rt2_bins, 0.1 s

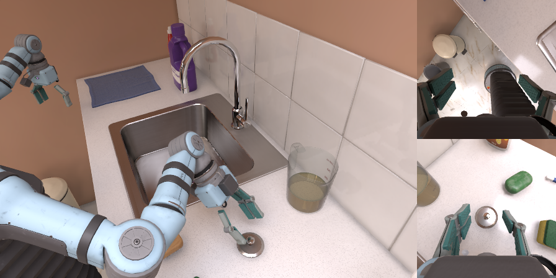R 286 -607 988, -10 -61 -79, -99 16 0, 65. L 553 212 1031, 0 0 -100, 0 -100 0, 120. Camera -93 -702 1560, 71 32 -62, 36 -93 -7

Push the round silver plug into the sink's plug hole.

0 128 126 120 127 127 128 161 128 128 128 128 128 128 0
